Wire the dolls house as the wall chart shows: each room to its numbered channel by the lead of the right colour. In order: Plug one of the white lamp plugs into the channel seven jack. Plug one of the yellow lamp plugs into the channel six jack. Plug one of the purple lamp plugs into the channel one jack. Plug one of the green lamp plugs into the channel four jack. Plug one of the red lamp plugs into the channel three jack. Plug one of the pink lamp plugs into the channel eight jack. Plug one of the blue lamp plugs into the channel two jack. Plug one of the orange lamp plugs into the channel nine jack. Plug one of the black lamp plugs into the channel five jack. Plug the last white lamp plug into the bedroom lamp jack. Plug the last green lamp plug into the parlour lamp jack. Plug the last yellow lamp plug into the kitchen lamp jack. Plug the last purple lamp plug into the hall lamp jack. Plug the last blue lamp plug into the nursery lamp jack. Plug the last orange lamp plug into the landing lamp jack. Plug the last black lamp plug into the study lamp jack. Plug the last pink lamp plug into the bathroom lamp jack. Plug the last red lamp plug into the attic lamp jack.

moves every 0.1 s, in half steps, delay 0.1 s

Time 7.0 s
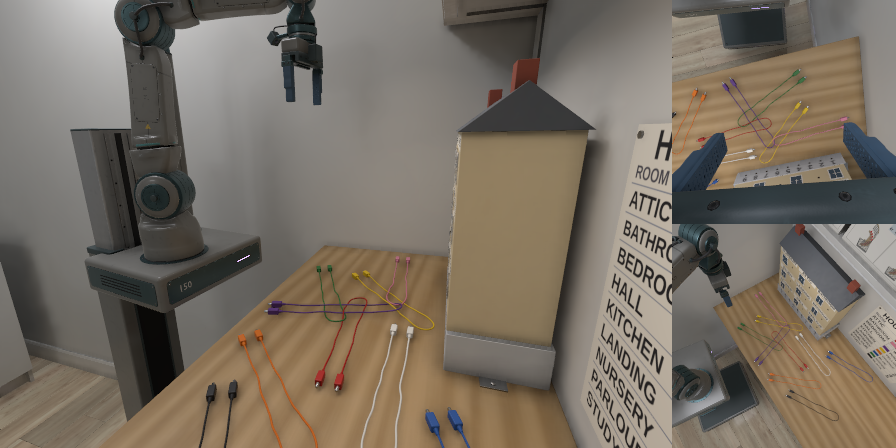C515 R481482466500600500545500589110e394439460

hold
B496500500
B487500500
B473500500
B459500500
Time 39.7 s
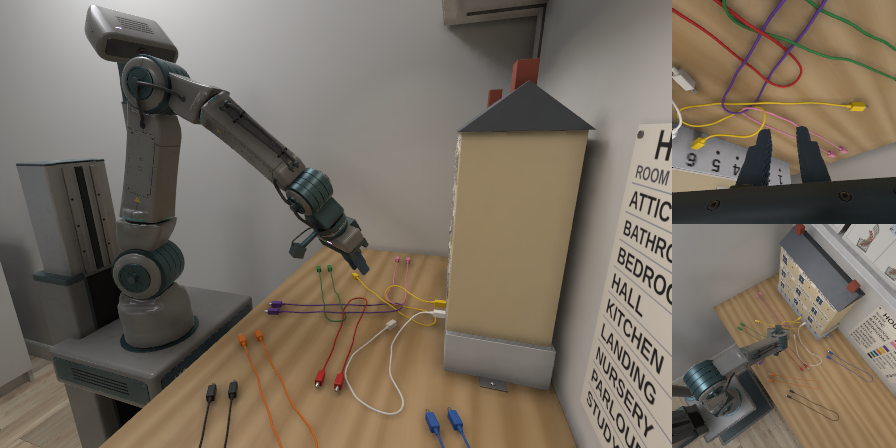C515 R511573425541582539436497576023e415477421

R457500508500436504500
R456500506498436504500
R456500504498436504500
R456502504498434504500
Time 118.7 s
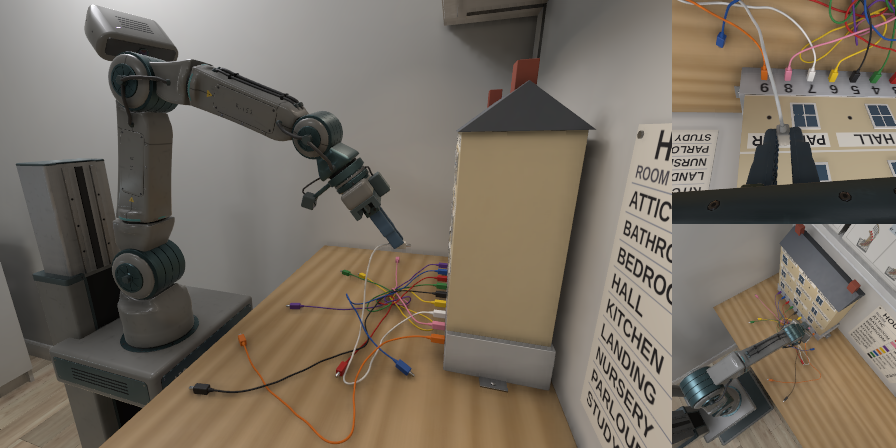C515 R527545390559580489519500598011e411476419

R562478471500520502500
R547492482500508500500
R523496490
hold
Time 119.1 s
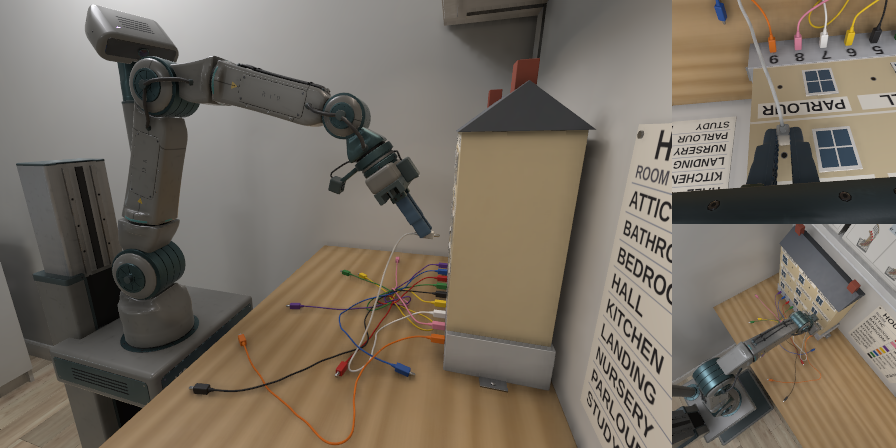C515 R537540384556581482531500595011e420478419

hold
hold
hold
hold
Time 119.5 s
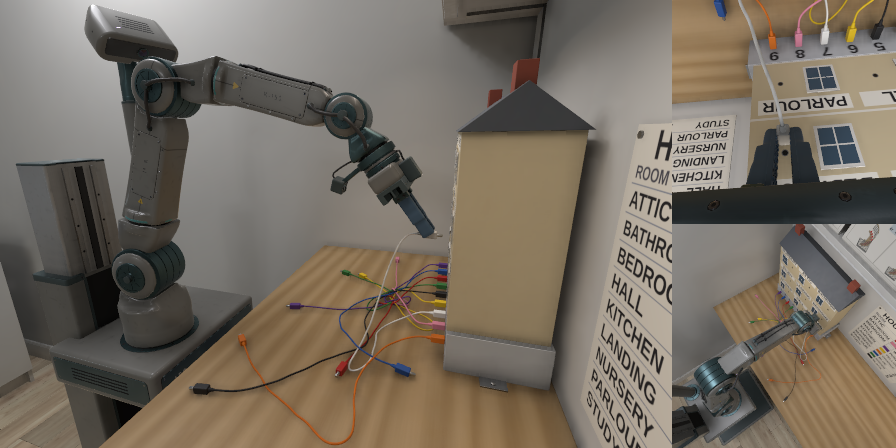C515 R538540384557580482531500595011e421479418

hold
hold
hold
hold
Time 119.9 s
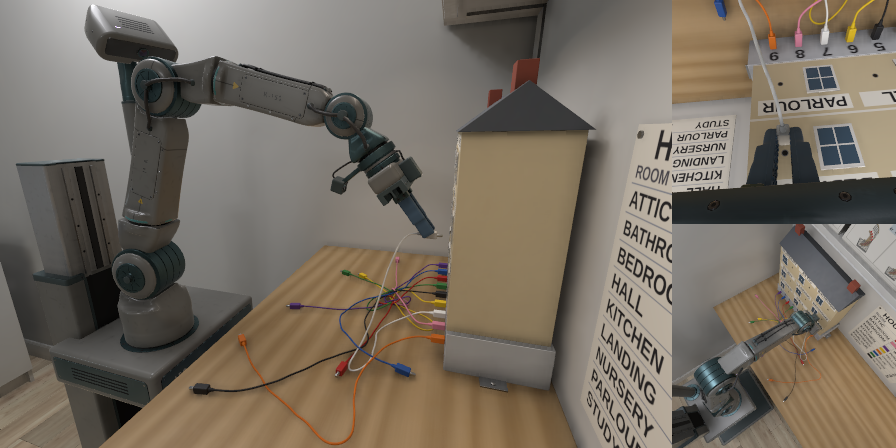C515 R538540384557580482531500595011e421479418

hold
hold
hold
hold
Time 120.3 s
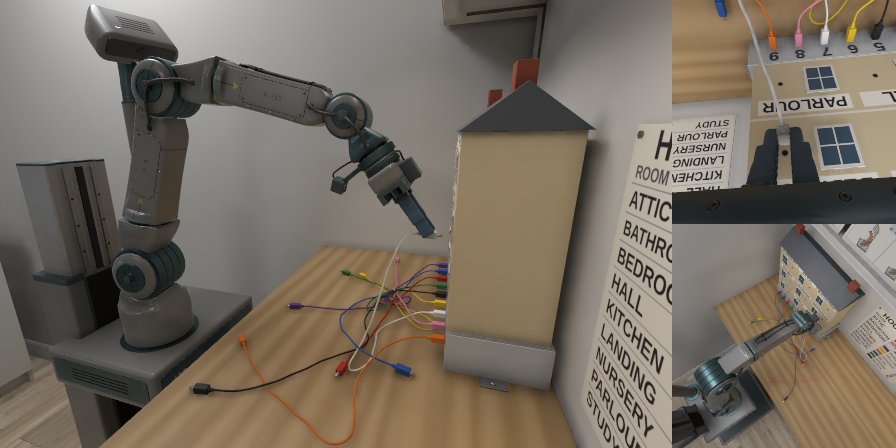C515 R538540384557580482531500595011e421479418

hold
R508496497
R515492493
R519494490
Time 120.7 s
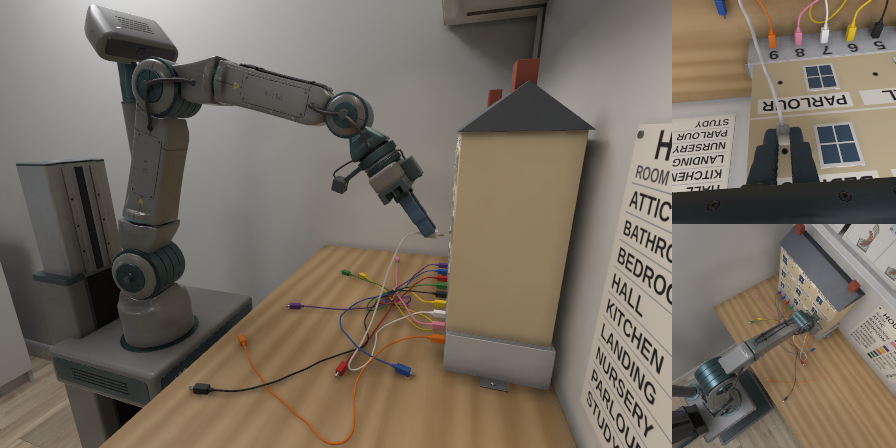C515 R539540384557580482531500595011e422479418

R519500492
R518500494
R518500494
R524502494
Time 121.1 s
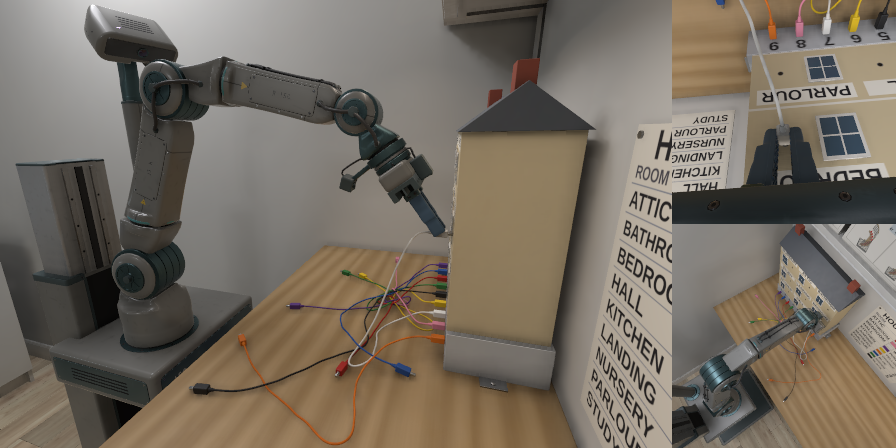C515 R542539382556581482531500595011e425480417

R527502492
R525502492
hold
hold
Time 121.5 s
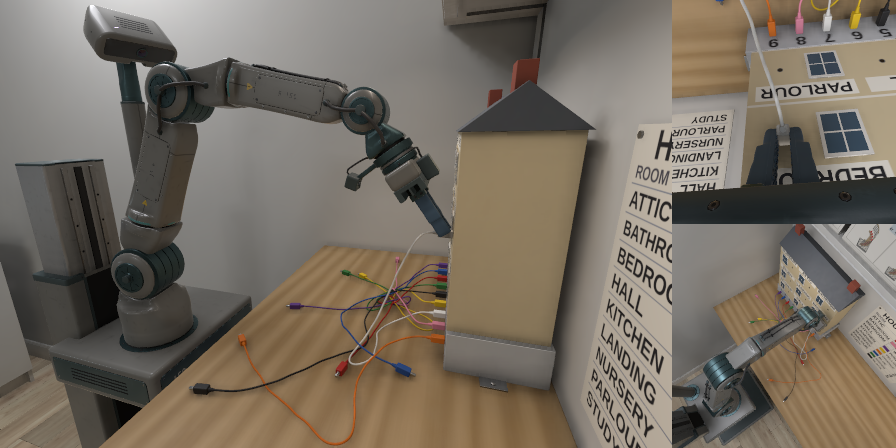C515 R544539382555582482531500595011e428481417

R506500499
R498500502
R496500502
hold
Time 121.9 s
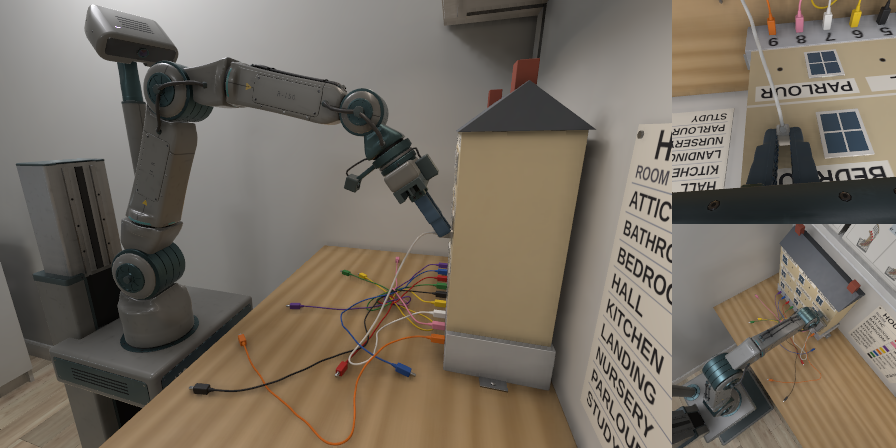C515 R544539382556581482531500595011e427481417

hold
R498500502500500500512
hold
R498500500
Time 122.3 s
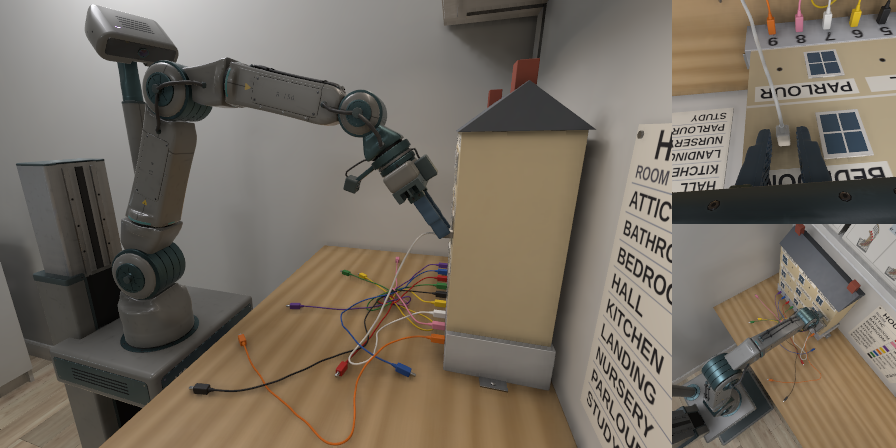C515 R544539382557580481531500595023e427480417

hold
R490490503
R477474508
R445468517
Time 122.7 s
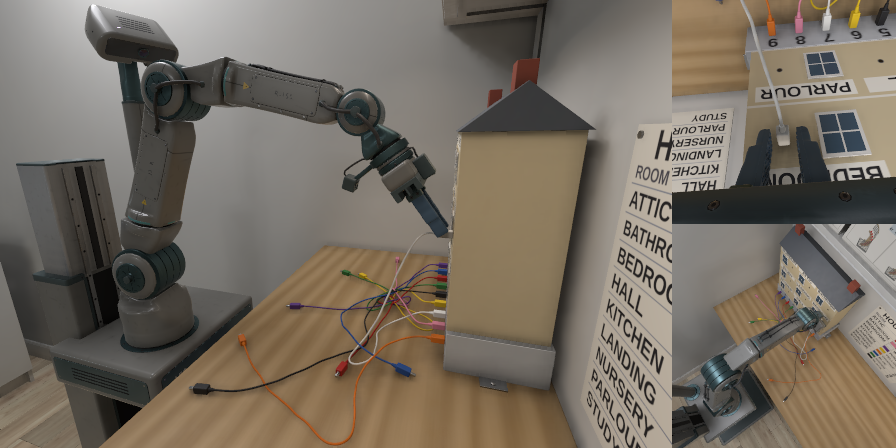C515 R542538382557580482531500595023e426480417

R412482528
R393498543500492502500
R396514555500478504500
R423524561501462508500
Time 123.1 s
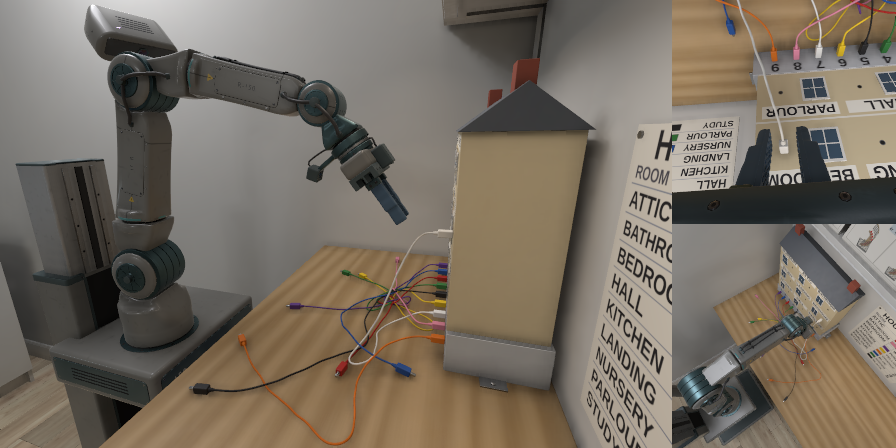C515 R525535389557580484527500596023e410476420

R455530564501448510500
R480532566501440510500
R488532565501436510500
R485530563501436510500
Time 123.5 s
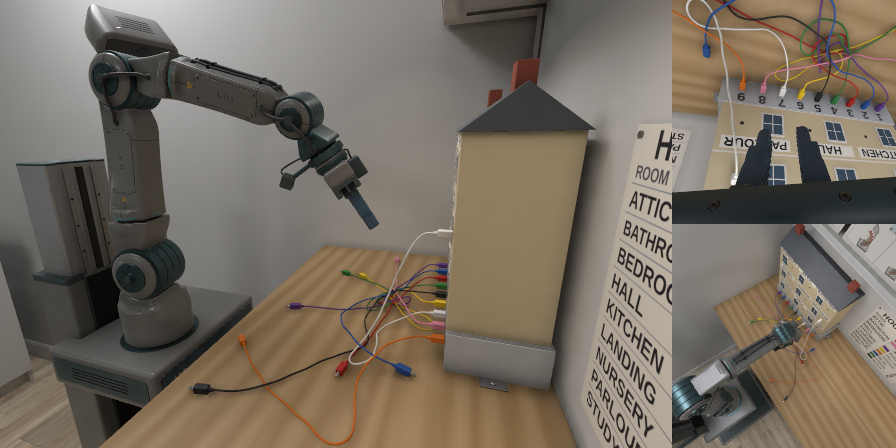C515 R516541402554584504491501600023e400475422

R485530563499436510500
R485532563499436508500
R487530561499436506500
R487530559498436504500
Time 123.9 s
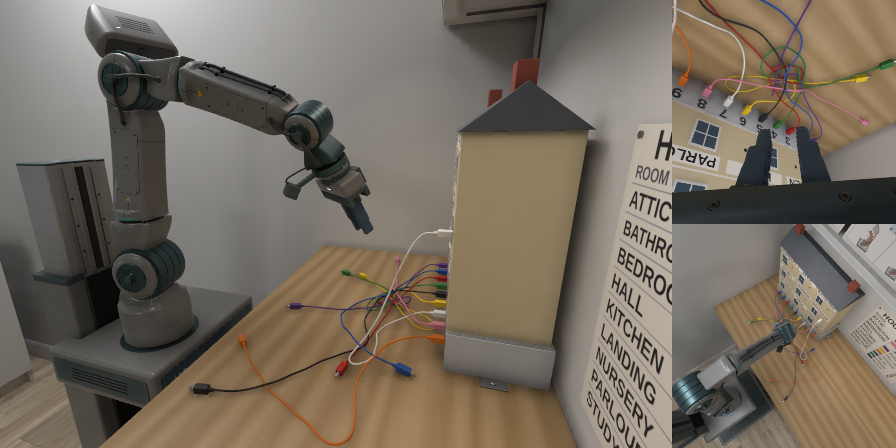C515 R513548415542587525448500586023e405475421

R489530559498436502500
R489530559500434500500
R491528557500434500500
R493530557502436500500
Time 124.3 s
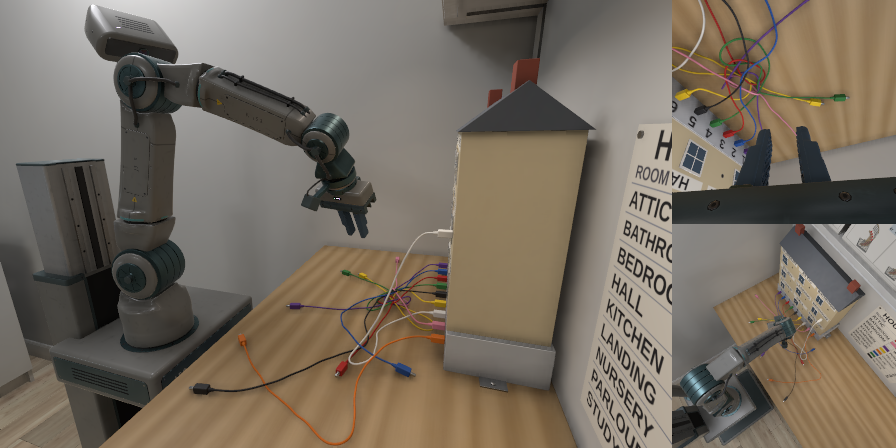C515 R511554428525588540416500554023e412476421

R495530557504436498500
R497530552506436497500
R498528550508438499500
R499528552508438501500
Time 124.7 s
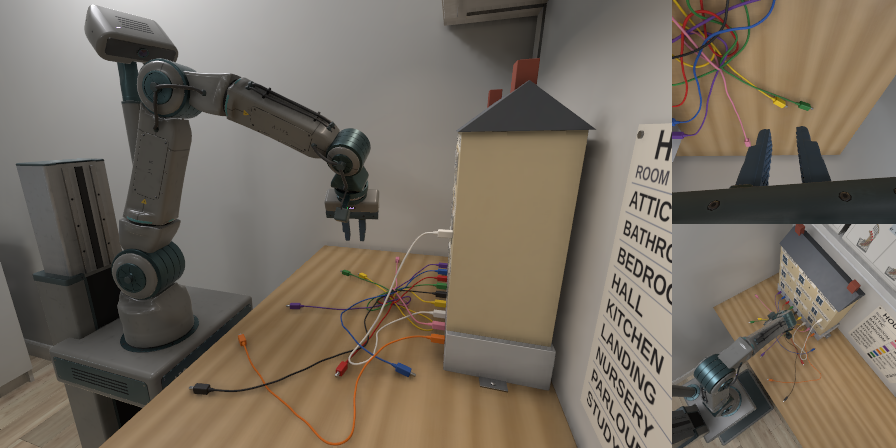C515 R510560439506587549401500511023e423479420

R500528550510438501500
R500526550512436501500e573534506
R502526546512438503500
R504526546512438505500
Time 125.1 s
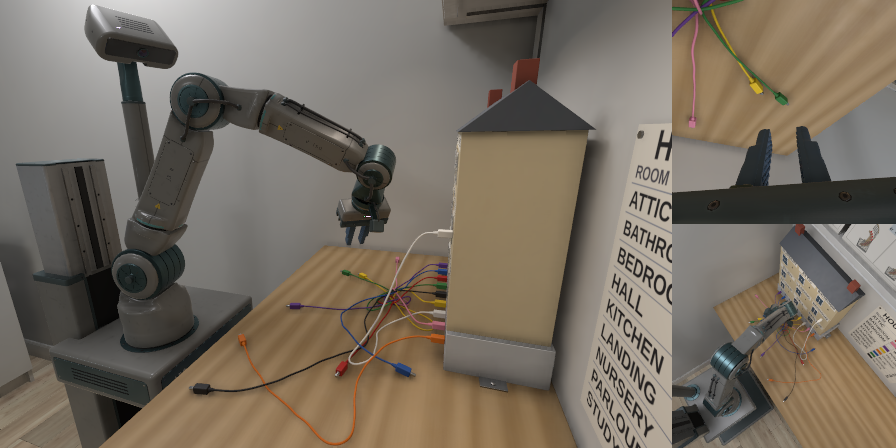C515 R510566449481583553406500466023e437485420

R506528544513438509500
R506528542513438511500
R506526542513440511500
R505532538511444511500
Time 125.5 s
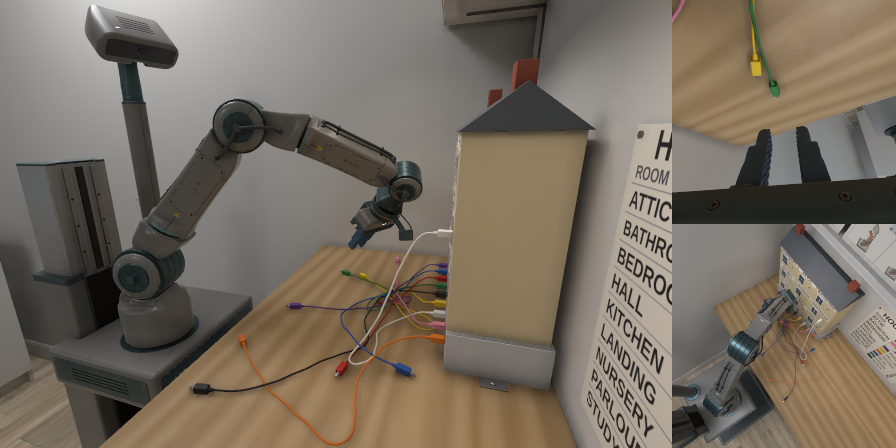C515 R511571458454577545429499429023e454495422

R505544532509450509500
R504552524505462508500
R501552512502480504500
R500540504502492502500
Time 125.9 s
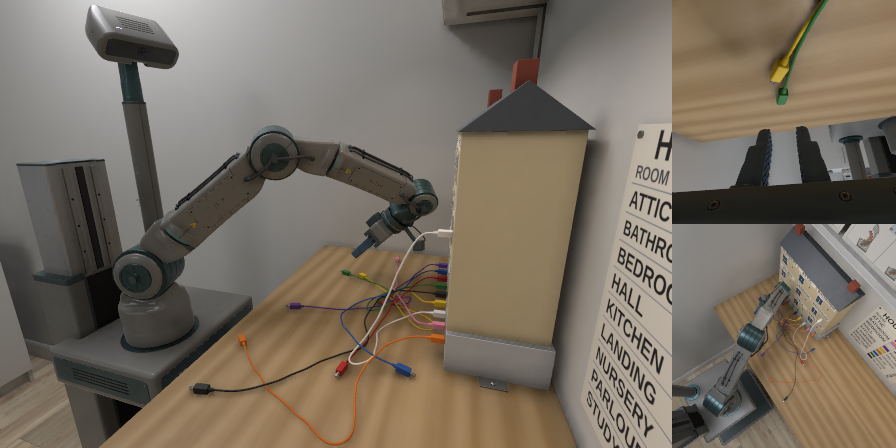C515 R512580464437571531456500410023e467509426

R500520498
hold
hold
hold
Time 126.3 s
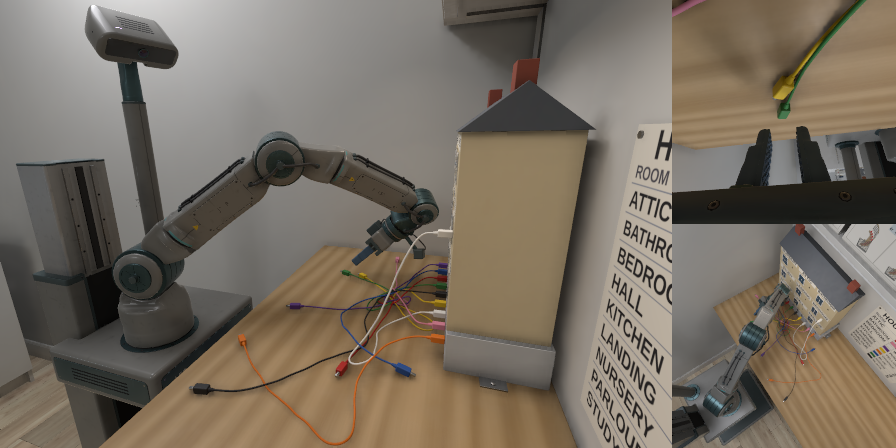C515 R512584464436570531457500410023e470512427

R492512505
R483524508
R475534510500498500500e495494512
R473536512e495494514
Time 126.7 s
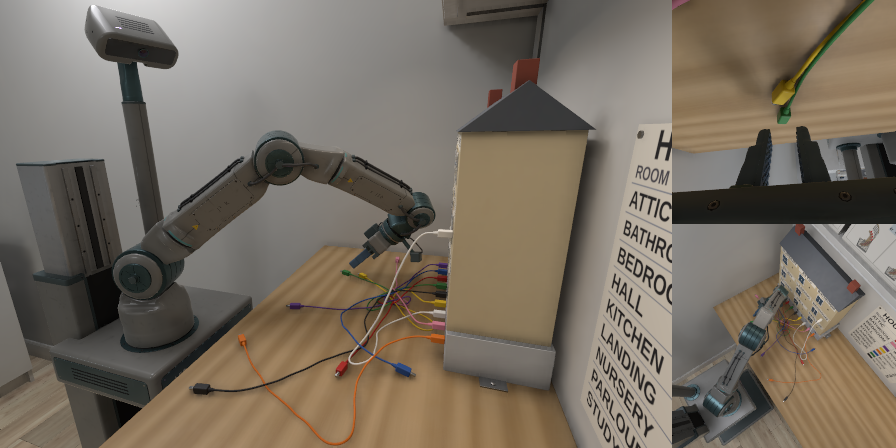C515 R510587465436571531457500410023e470511427

R477532512498498500500e497496508
R483522508e498498502
R490512503
hold
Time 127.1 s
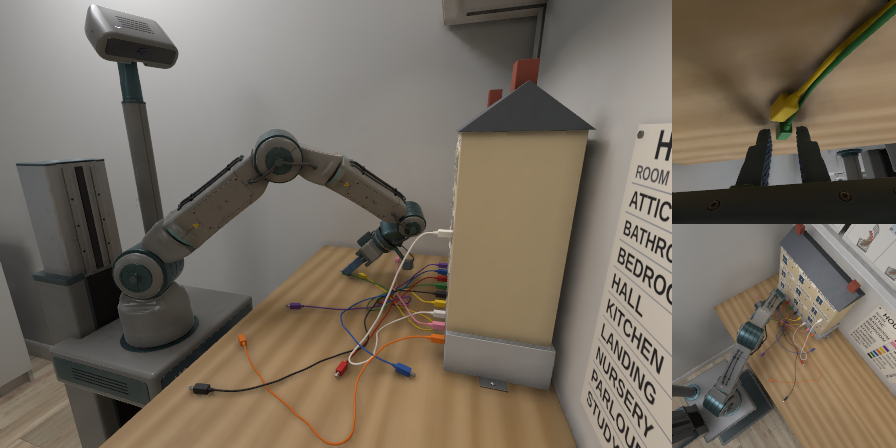C515 R506593467436571529458500409023e469511429

hold
R500498500500500500477
hold
hold
hold
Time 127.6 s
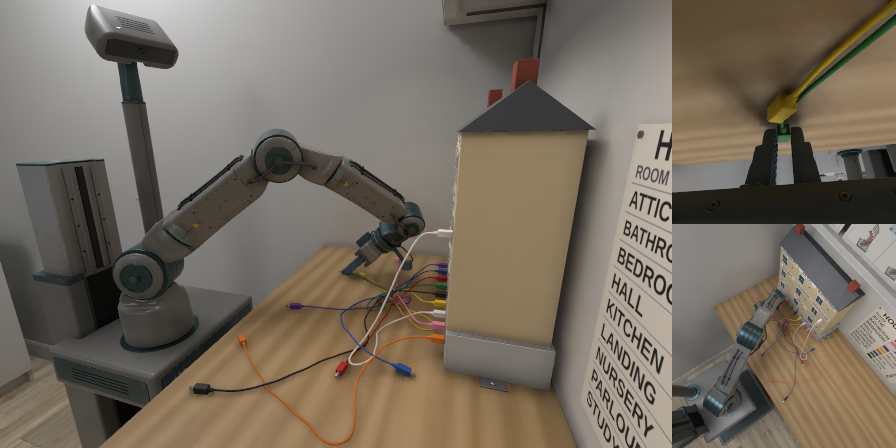C515 R505593467436571529458500409011e469510429

hold
hold
R506478495
R511454493500502500500
R519432488500512498500
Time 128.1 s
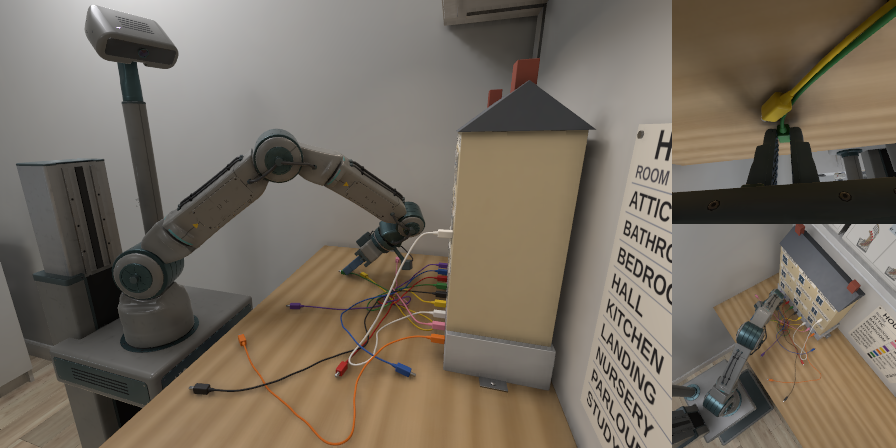C515 R506592467435571529458499409011e469510429

R521430484500524496500
R516450481498540496500
R512478479496554496500
R512494477495562494500
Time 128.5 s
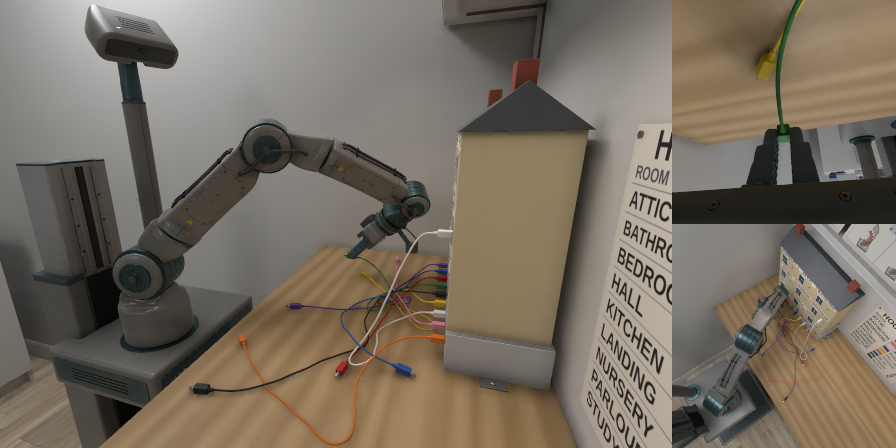C515 R510579464443572539444500417011e463504425

R514496475495564494500
R512494475494564495500e445454489
R514496475492562497500e444456497
R514494473492562497500e444460499
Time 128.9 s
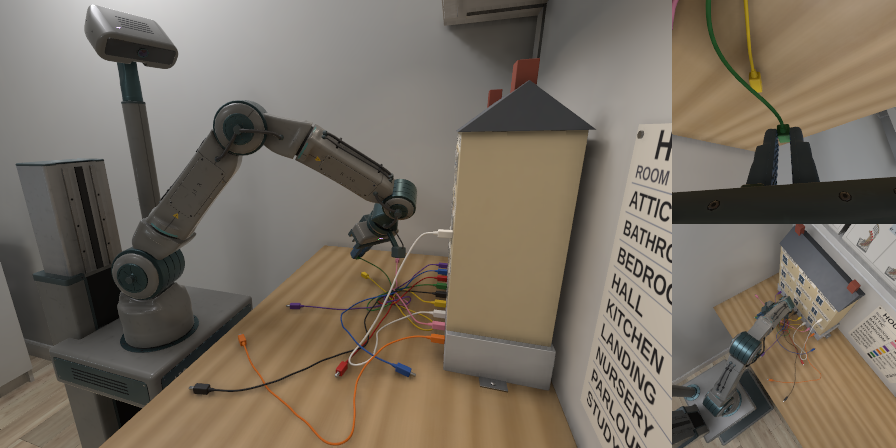C515 R512578459467575557414500449011e453495420

R514496471492562499500
R511494469492564499500
R513494469492564499500
R513494467492562501500
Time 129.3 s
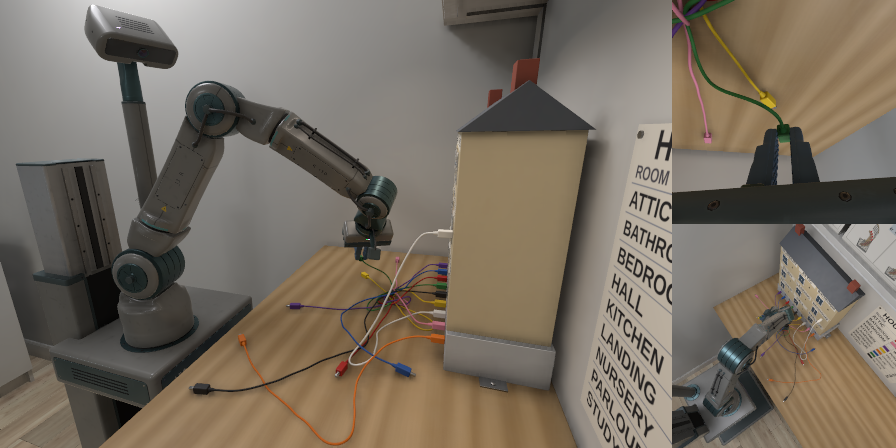C515 R515577453495579561400500492011e442487420

R513496467492562501500
R511496467492562503500
R509496465492564503500
R511494463492564503500
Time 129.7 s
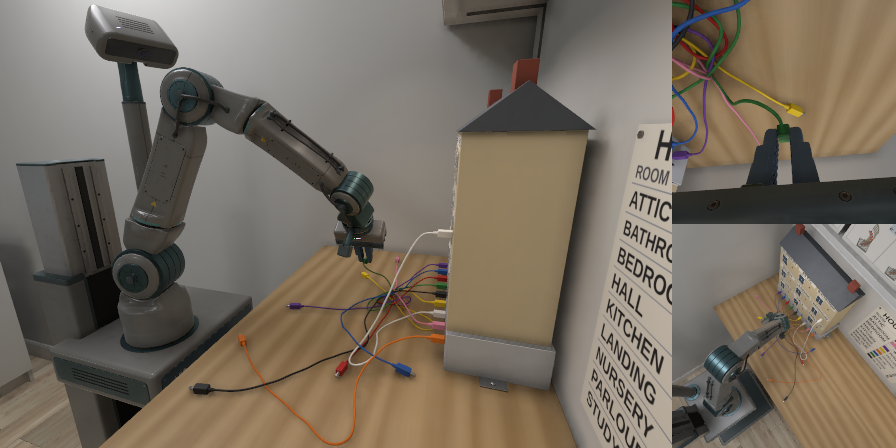C515 R517576447520582553407500536011e431482421

R510494459494562503500
R508492455496562502500
R510494451496564502500
R509490447498564502500
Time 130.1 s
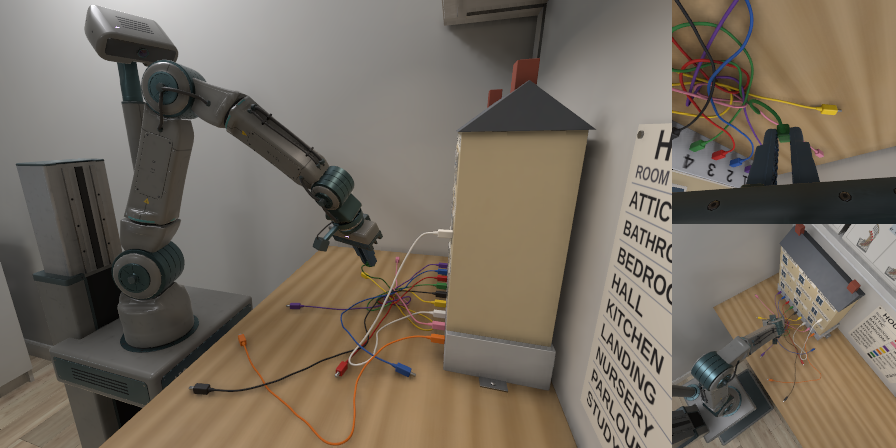C515 R519575438539584537432500573011e422479423

R511488439500564500500
R510488427500564498500
R511486421501564494500
R512482409501562490500
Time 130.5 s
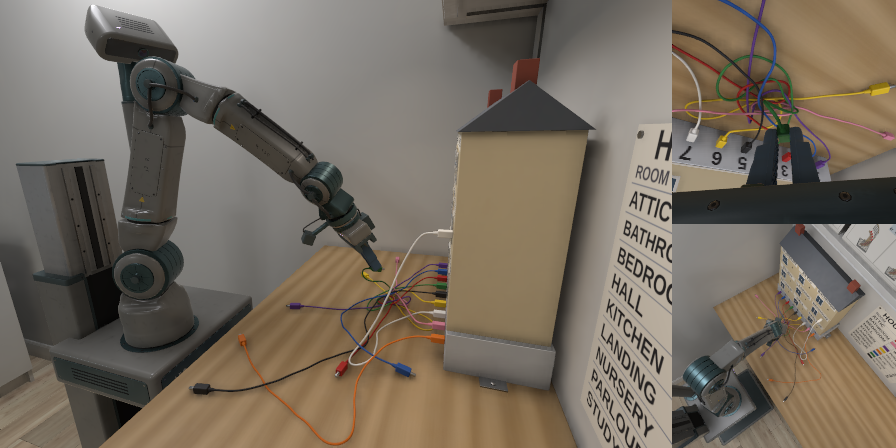C515 R521573426551584516471500596011e417477424

R515480396501560484500
R518476384498556478500
R526476379496550476500
R547480396496538482500
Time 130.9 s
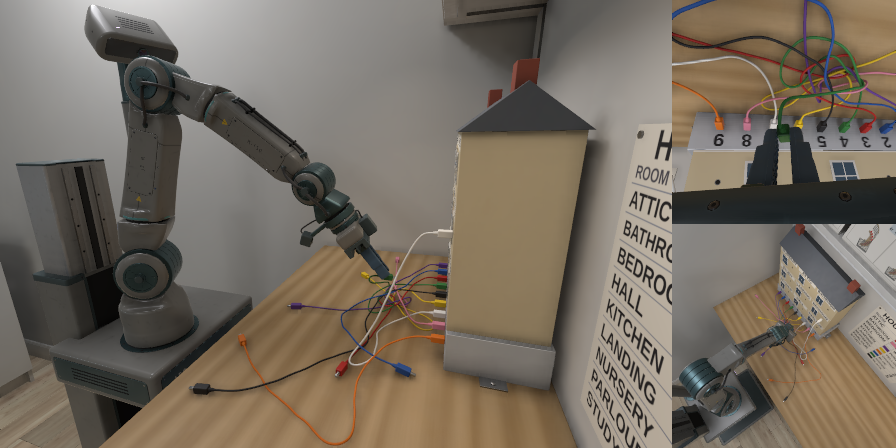C515 R524569405562578492513500599011e415477424

R565488418497524488500
R557496441
R534498455
R512498475500500498500
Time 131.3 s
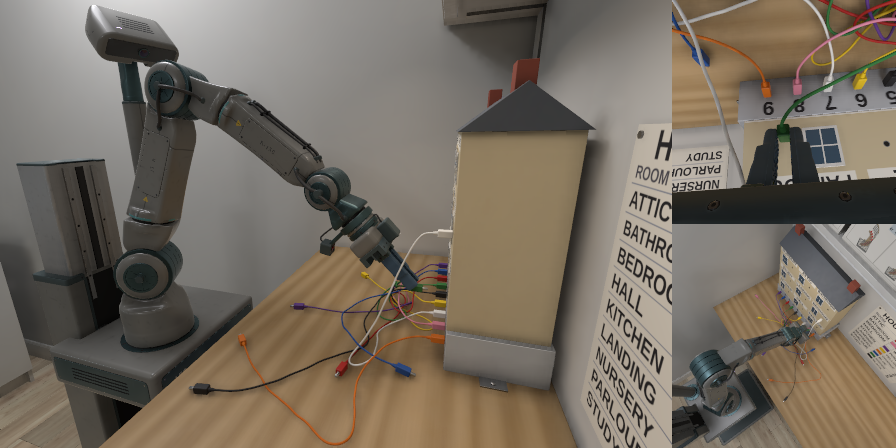C515 R535566388566572479531500595011e424479424

R505500492
hold
hold
hold
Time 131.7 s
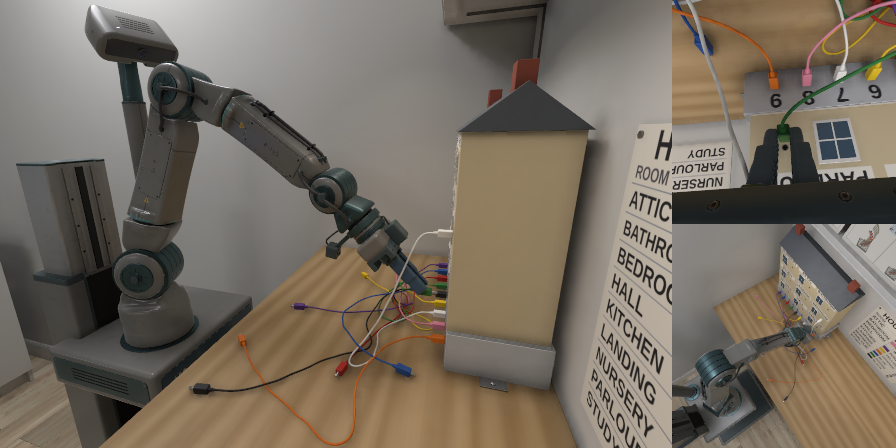C515 R537566384566572478531500595011e426480422

hold
hold
hold
hold
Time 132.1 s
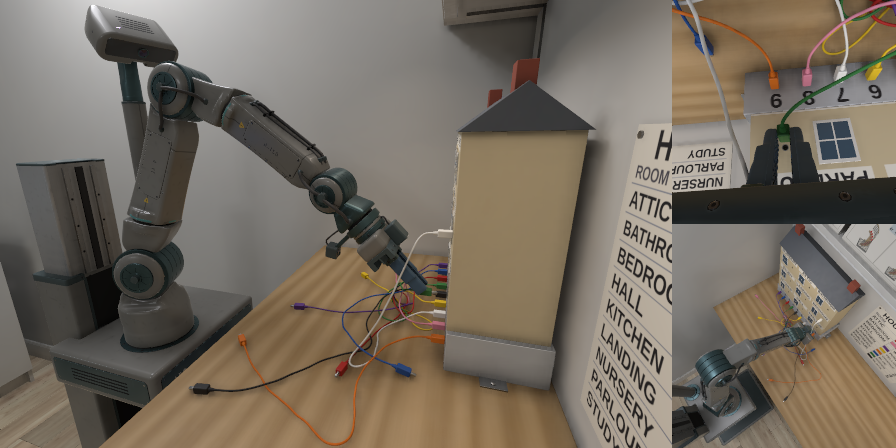C515 R537566384566572478531500595011e426480422

hold
hold
hold
hold
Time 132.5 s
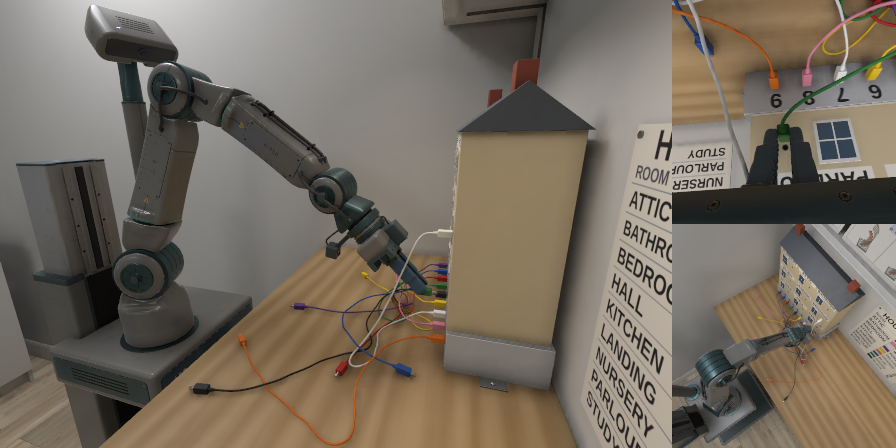C515 R537566384566572478531500595011e426480422

hold
hold
hold
hold
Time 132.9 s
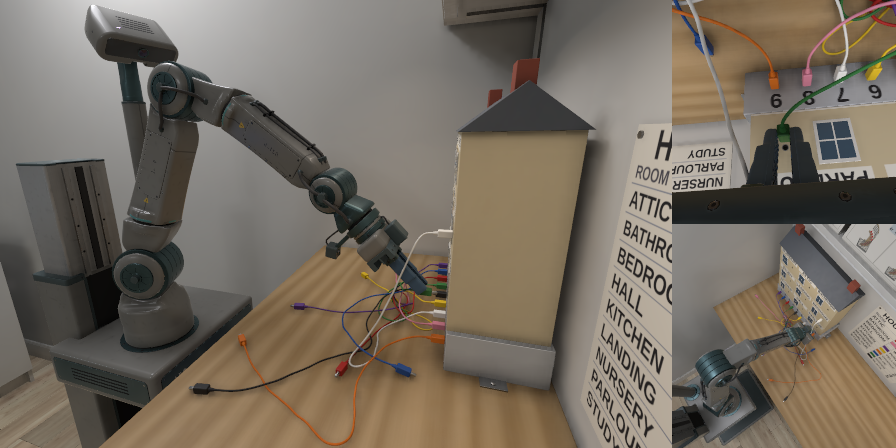C515 R537566384566572478531500595011e426480422

hold
hold
hold
hold
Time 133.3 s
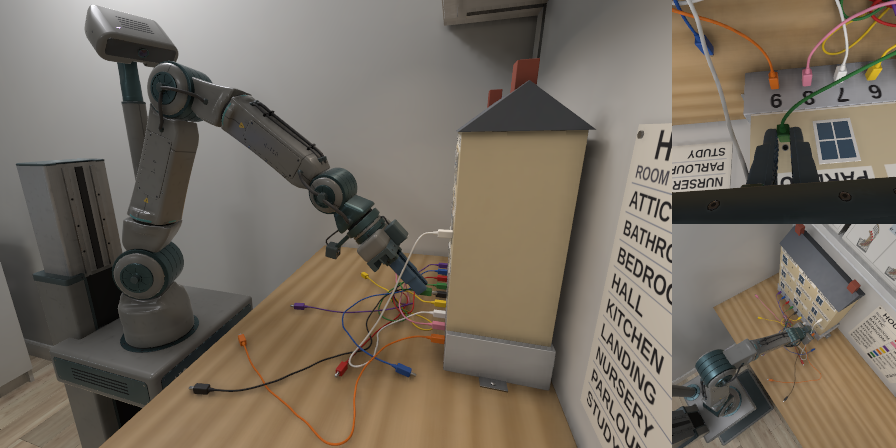C515 R537566384566572478531500595011e426480422

hold
hold
hold
R510494495
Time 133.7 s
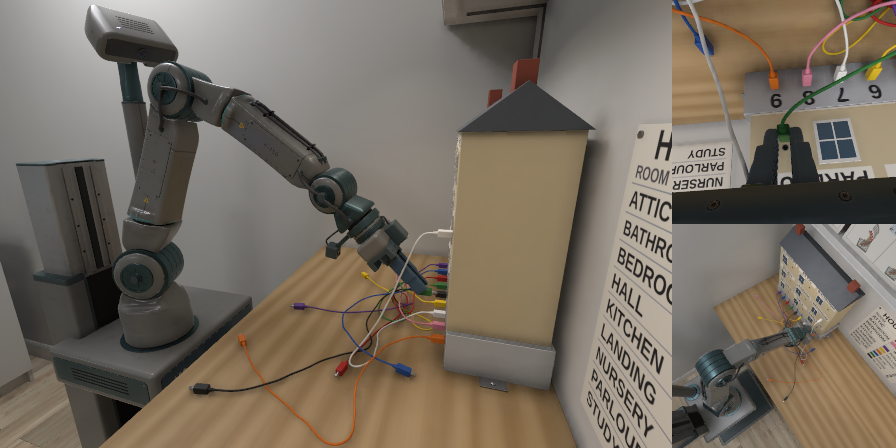C515 R537566384566572478531500595011e426480422

R519490492
R521494490
R517500492500500498500
R518500494
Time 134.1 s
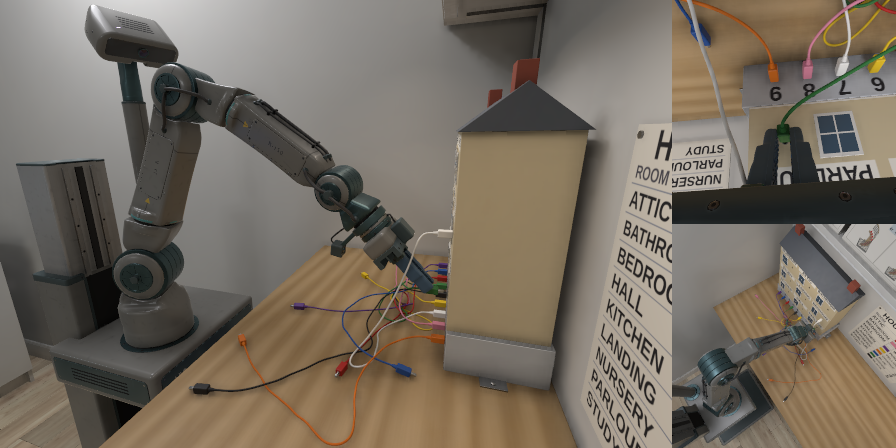C515 R540565383566572478531500595011e428481422

R518500494
R522500494
R525500492
R524500494498500498500
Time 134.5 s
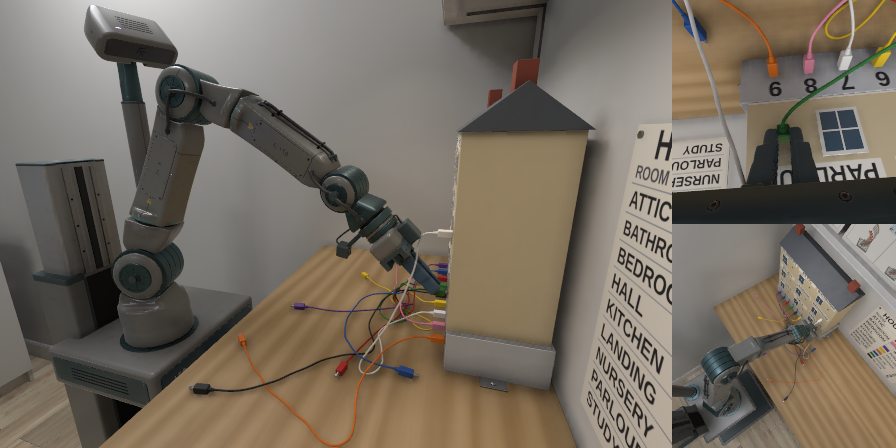C515 R542565382566572479531499595011e431482421

R518500494
hold
hold
hold
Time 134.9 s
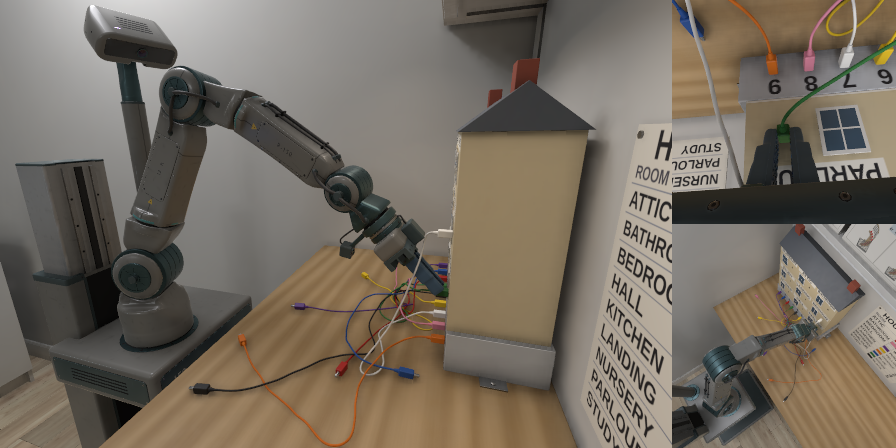C515 R543565382566572478531500595011e432482422

R506498499
R498498502
R496498502
hold
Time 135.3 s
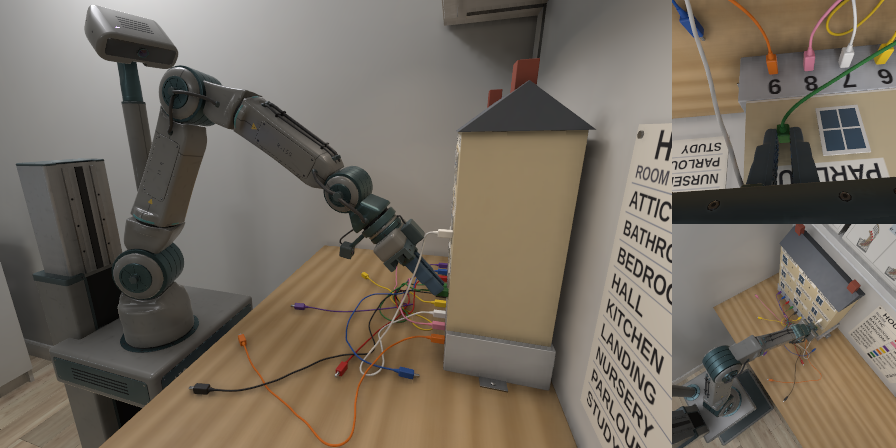C515 R543565382566571478531500595011e431482422

R496498500
hold
hold
hold
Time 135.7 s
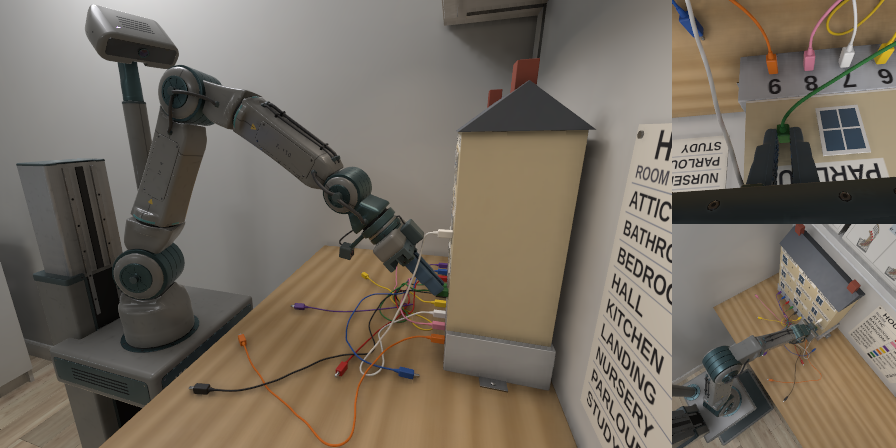C515 R543565382567571478531500595011e431482422

hold
hold
hold
hold
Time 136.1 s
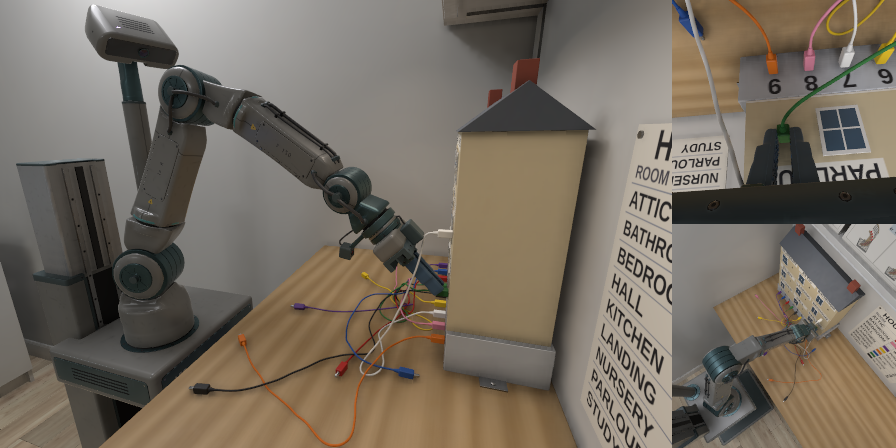C515 R543565382567571478531500595011e431482422

hold
hold
hold
hold
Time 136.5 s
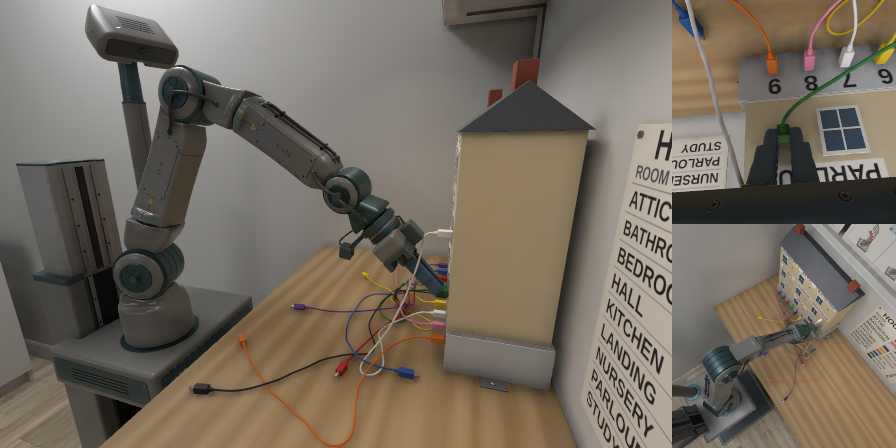C515 R543565382567571478531500595011e431482422

hold
hold
hold
hold
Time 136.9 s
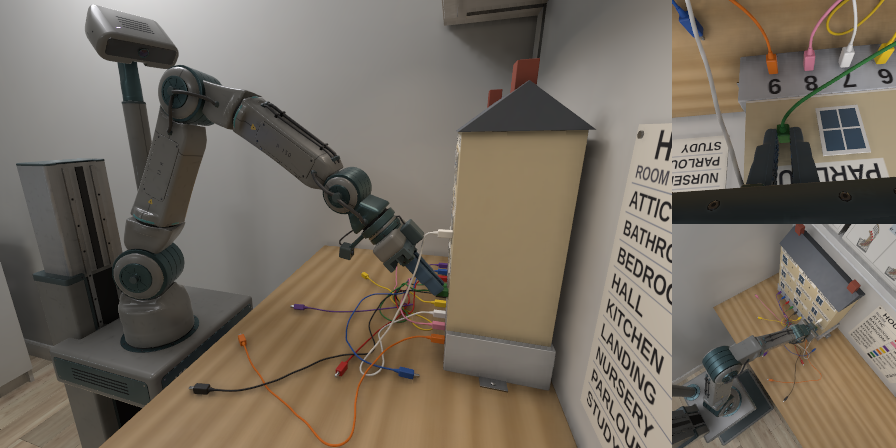C515 R543565382567571478531500595011e431482422

hold
hold
hold
hold
